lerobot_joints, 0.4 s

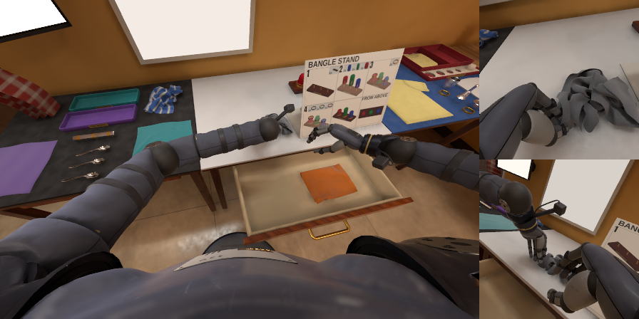R joints 19 91 -48 115 -4 19 93, 448 -286 890, 20 52 -83, 76 45 46, 25, tips 15 26 124, 21 67 126, 4 67 125, -13 67 121, -27 69 109. L joints 60 -2 -81 78 20 -82 119, 571 -141 808, 15 -40 -90, -86 -51 8, 0, tips 15 -38 124, 21 -52 126, 4 -52 125, -13 -54 122, -28 -56 109. Torso joints 647. Base. Head -3 58. Camera 119 -4 1344, 53 -3 -85, -5 -100 0
{"right_j1.pos": 18.5, "right_j2.pos": 91.0, "right_j3.pos": -47.8, "right_j4.pos": 115.3, "right_j5.pos": -4.4, "right_j6.pos": 18.8, "right_j7.pos": 92.6, "right_grip.pos": 27, "right_thumb_x.pos": 14.6, "right_thumb_y.pos": 26.4, "right_thumb_z.pos": 124.5, "right_index_x.pos": 21.1, "right_index_y.pos": 66.9, "right_index_z.pos": 125.6, "right_middle_x.pos": 4.0, "right_middle_y.pos": 66.9, "right_middle_z.pos": 125.2, "right_ring_x.pos": -12.6, "right_ring_y.pos": 67.4, "right_ring_z.pos": 121.2, "right_little_x.pos": -27.4, "right_little_y.pos": 69.3, "right_little_z.pos": 109.0, "left_j1.pos": 59.8, "left_j2.pos": -2.0, "left_j3.pos": -81.3, "left_j4.pos": 77.7, "left_j5.pos": 20.0, "left_j6.pos": -82.4, "left_j7.pos": 118.5, "left_grip.pos": 0, "left_thumb_x.pos": 15.5, "left_thumb_y.pos": -37.6, "left_thumb_z.pos": 124.3, "left_index_x.pos": 20.9, "left_index_y.pos": -52.0, "left_index_z.pos": 125.9, "left_middle_x.pos": 4.1, "left_middle_y.pos": -52.1, "left_middle_z.pos": 125.4, "left_ring_x.pos": -12.7, "left_ring_y.pos": -54.2, "left_ring_z.pos": 121.5, "left_little_x.pos": -27.9, "left_little_y.pos": -56.1, "left_little_z.pos": 109.4, "t1.pos": 646.9, "forward.pos": 0.0, "left.pos": 0.0, "turn_left.pos": 0.0, "pan.pos": -3.1, "tilt.pos": 58.0}

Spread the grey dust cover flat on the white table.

{"right_j1.pos": 18.6, "right_j2.pos": 91.0, "right_j3.pos": -47.8, "right_j4.pos": 115.3, "right_j5.pos": -4.5, "right_j6.pos": 18.7, "right_j7.pos": 92.7, "right_grip.pos": 26, "right_thumb_x.pos": 14.5, "right_thumb_y.pos": 26.1, "right_thumb_z.pos": 124.1, "right_index_x.pos": 20.7, "right_index_y.pos": 67.4, "right_index_z.pos": 124.9, "right_middle_x.pos": 3.6, "right_middle_y.pos": 67.6, "right_middle_z.pos": 125.2, "right_ring_x.pos": -12.6, "right_ring_y.pos": 67.5, "right_ring_z.pos": 121.2, "right_little_x.pos": -27.1, "right_little_y.pos": 69.2, "right_little_z.pos": 108.9, "left_j1.pos": 62.0, "left_j2.pos": -1.6, "left_j3.pos": -83.8, "left_j4.pos": 77.4, "left_j5.pos": 22.6, "left_j6.pos": -81.2, "left_j7.pos": 120.3, "left_grip.pos": 0, "left_thumb_x.pos": 15.2, "left_thumb_y.pos": -44.6, "left_thumb_z.pos": 124.9, "left_index_x.pos": 20.8, "left_index_y.pos": -46.9, "left_index_z.pos": 124.1, "left_middle_x.pos": 4.1, "left_middle_y.pos": -47.1, "left_middle_z.pos": 125.4, "left_ring_x.pos": -12.7, "left_ring_y.pos": -47.7, "left_ring_z.pos": 121.6, "left_little_x.pos": -28.0, "left_little_y.pos": -48.5, "left_little_z.pos": 109.4, "t1.pos": 646.8, "forward.pos": -0.1, "left.pos": 0.0, "turn_left.pos": 0.0, "pan.pos": -3.1, "tilt.pos": 58.0}
